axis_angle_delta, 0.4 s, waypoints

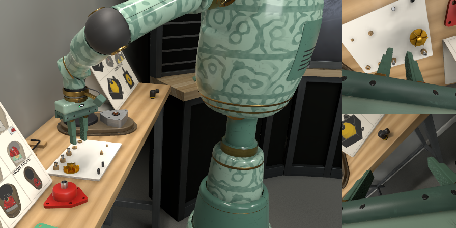R 324 -306 954, 73 29 -62, 4 -92 -39, 110. L 327 416 945, 0 -1 -100, 14 99 -1, 25. Base. Camera -426 1113 1422, 50 -79 -37, -84 -55 4

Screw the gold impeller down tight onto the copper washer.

right position: 0.0 0.0 0.0
left position: -1.7 4.8 -2.5; rotation: -0.01 0.00 1.00 10.5
base: 0.0 0.0 0.0
